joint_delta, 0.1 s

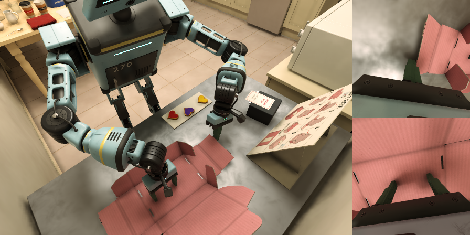R joints 110 22 -90 67 78 -77 39, 652 -147 816, 15 2 -99, 12 -99 0, 80. L joints 95 37 -70 96 69 -77 59, 579 149 831, 22 -24 -94, 5 -96 26, 0. Torso joints 376. Base. Camera 912 -233 1555, -55 32 -77, 53 85 -3

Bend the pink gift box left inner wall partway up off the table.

R489496495491498510497501 L467515552500562572457504 B500500500
